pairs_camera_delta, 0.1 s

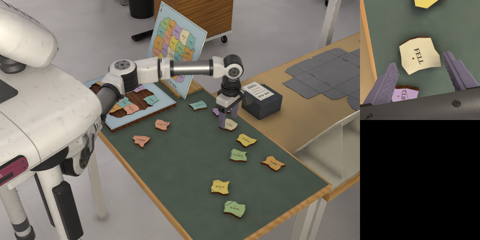R 176 -3 1515, 0 78 62, -64 48 -60, 68. Base. Camera 973, -1 -78 -62

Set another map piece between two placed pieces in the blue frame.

position x=+0 y=+2 z=+2 rotation rx=+0.0 ry=-0.4 rz=-0.3 | base forward=+0 left=+0 turn_left=+0.0
